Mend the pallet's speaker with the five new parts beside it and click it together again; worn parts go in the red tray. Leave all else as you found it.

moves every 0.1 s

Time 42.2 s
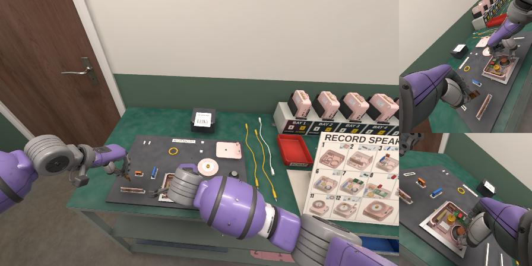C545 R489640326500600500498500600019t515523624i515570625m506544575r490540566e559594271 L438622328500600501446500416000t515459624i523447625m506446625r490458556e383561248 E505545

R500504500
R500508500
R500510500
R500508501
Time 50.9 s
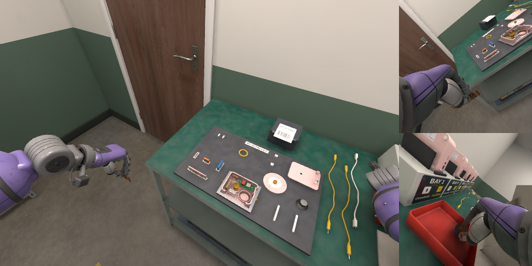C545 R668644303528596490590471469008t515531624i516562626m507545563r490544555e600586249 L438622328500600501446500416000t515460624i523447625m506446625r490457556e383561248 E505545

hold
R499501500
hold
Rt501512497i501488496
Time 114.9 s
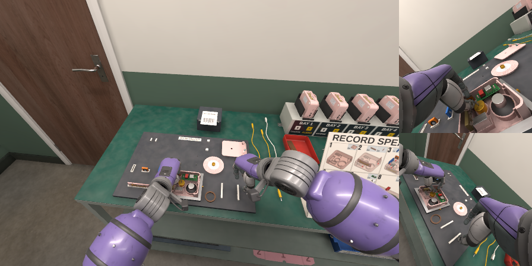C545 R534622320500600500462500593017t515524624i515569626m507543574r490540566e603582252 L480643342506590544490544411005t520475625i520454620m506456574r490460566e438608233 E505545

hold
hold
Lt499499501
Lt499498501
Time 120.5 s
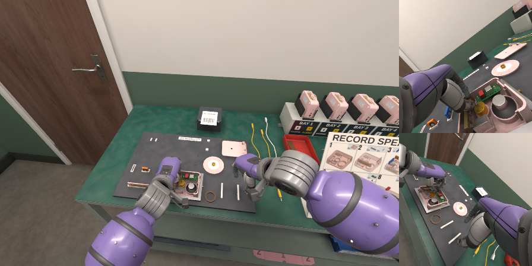C545 R534621320500600500462500593025t515519624i515575626m507543574r490540566e603581252 L480643343505590544490544411005t520475625i520455619m506456574r490460566e439608234 E505545

Li500501500
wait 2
Lt498499501i500501500
hold
Li500501500
Lt500497500
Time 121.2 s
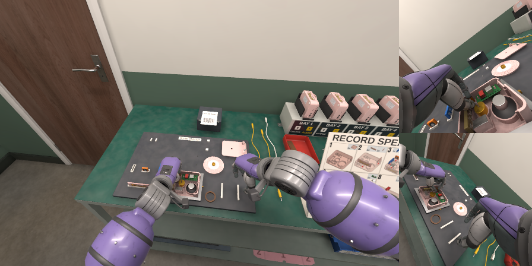C545 R534621320500600500462500593025t515519624i515575626m507543574r490540566e603581252 L480643343505590544490544411004t519475626i520455619m506456574r490460566e439608234 E505545

Lt501496500
Lt501496500
Lt501495499
Lt501494499
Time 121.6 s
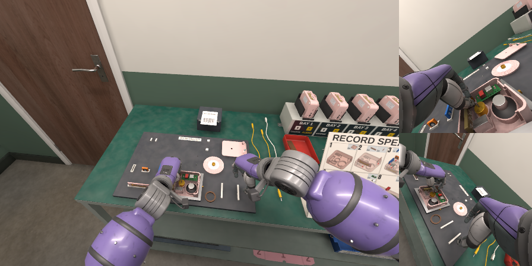C545 R534621320500600500462500593025t515519624i515575626m507543574r490540566e603581252 L480643343505590544490544411001t519471626i520455619m506456574r490460566e439608234 E505545

hold
Lt501494499
Li500501500
Lt501494499
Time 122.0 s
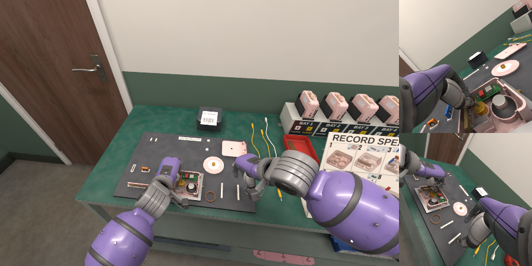C545 R534621320500600500462500593025t515519624i515575626m507543574r490540566e603581252 L480643343505590544490544411000t520470626i520455619m506456574r490460566e439608234 E505545

hold
L500501500
L500500499
L500500499
L500499499t500494499
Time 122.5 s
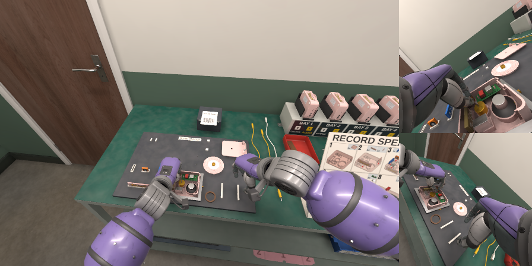C545 R534621320500600500462500593025t515519624i515575626m507543574r490540566e603581252 L480643343505590543490544411000t520469626i520454620m506456574r490460566e439608234 E505545

L500498499t501493498i500501499
L500498499
L500497499t502493498i500501499
L500497499
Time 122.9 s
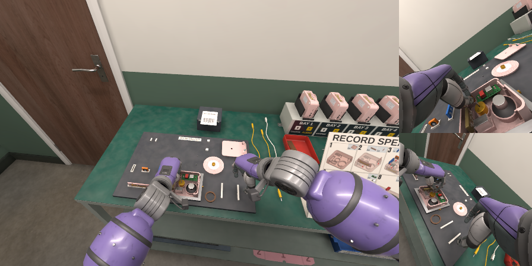C545 R534621320500600500462500593025t515519624i515575626m507543574r490540566e603581252 L480642342505590544490544411000t520466625i521452621m506456574r490460566e439608234 E505545

L500495499t501496499i500502499
L500494499
L500490500
L500486500
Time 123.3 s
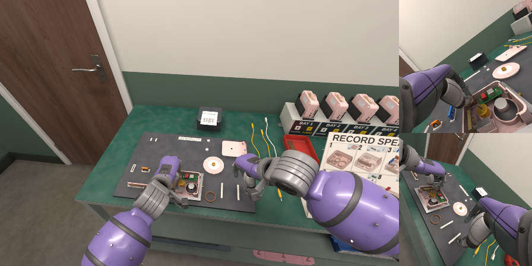C545 R534621320500600500462500593025t515519624i515575626m507543574r490540566e603581252 L480640342505590544490544411000t521465625i521452621m506456574r490460566e438607234 E505545

L500480500
L500477500
L500482500
L500492500
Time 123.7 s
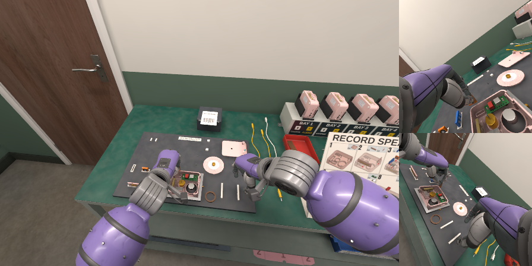C545 R534621320500600500462500593025t515519624i515575626m507543574r490540566e603581252 L480632342505590544490544411000t521465625i521452621m506456574r490460566e436607235 E505545

hold
hold
R484502504498504500500 L486497498496504502500
R466505509497509500500 L471493496492509503500
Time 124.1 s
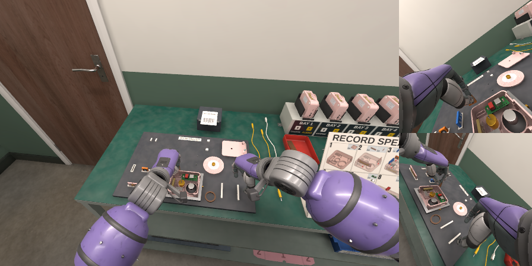C545 R532622320499600499464501593025t515519624i515575626m507543574r490540566e601583254 L478631342505591542488542410000t521465625i521452621m506456574r490460566e433606236 E505545

R448508514495513499500 L455489494488514505500
R440509516494515498500 L448488492485517506500e418453525
R435509516494516498500 L444485491483519506500
R435509516494516499500 L445485490483519506500
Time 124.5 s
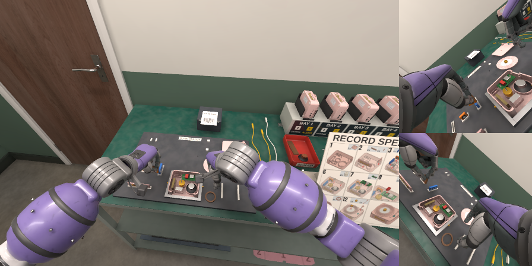C545 R513625325500600492480508598025t515519624i515575626m507543574r490540566e576592266 L462627338505596526469526409000t521465625i521452621m506456574r490460566e403590244 E505545

R434510516494517499500e424501526 L449486491485517506500
R437511516495516499500e428494522 L456488492487514505500
R446515513496514499500e441488519 L465491494489511503500
R457522510496511499500e457484518 L474493496492509502500
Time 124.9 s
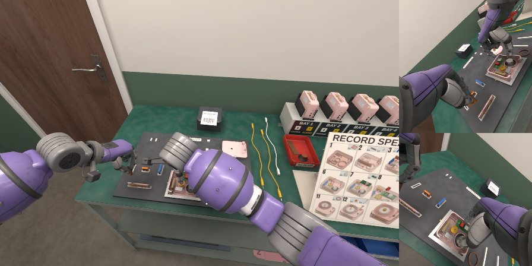C545 R486629331499599484503516599025t515519624i515575626m507543574r490540566e547591276 L442622334501600506448505415000t521465625i521452621m506456574r490460566e387568249 E505545

R476526507498506500500e479486514 L486496498495505501500
R492527503e496493507 L495498499498502501500
R501519501e504498502
hold
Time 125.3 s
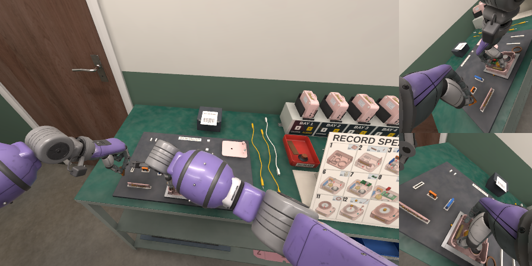C545 R477640333498598481511519598025t515519624i515575626m507543574r490540566e541587279 L437620333500600500442499418000t521465625i521452621m506456574r490460566e385564250 E505545

hold
hold
R499504499
R499507499e501498502
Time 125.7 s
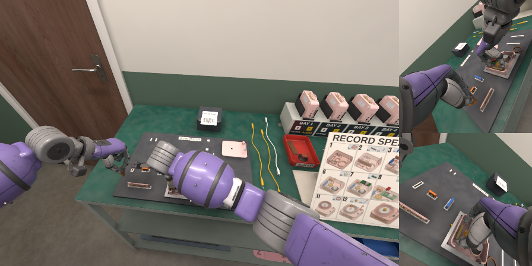C545 R478640333498598481511519598025t515519624i515575626m507543574r490540566e542587279 L437620333499600500442499418000t521465625i521452621m506456574r490460566e385564250 E505545

R499508499e502497504
R500506501501501500500e502496504
R500505500e502496503
R500503500e502496504
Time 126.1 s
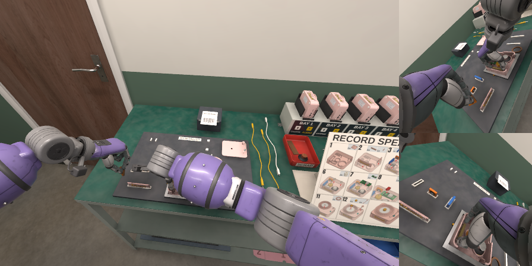C545 R477643333498598482511518598025t515519624i515575626m507543574r490540566e542586281 L437620333500600500442500418000t521465625i521452621m506456574r490460566e385564250 E505545

hold
R500501500
hold
hold
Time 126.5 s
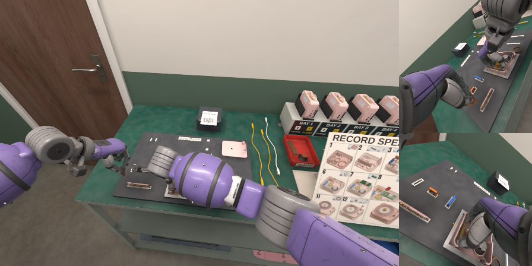C545 R477644333498598482511518598026t515518624i515575626m507543574r490540566e542585281 L437620333500600500442500418000t521465625i521452621m506456574r490460566e385564250 E505545

Rt500501500i500498500
Ri500494500
hold
Ri500494500
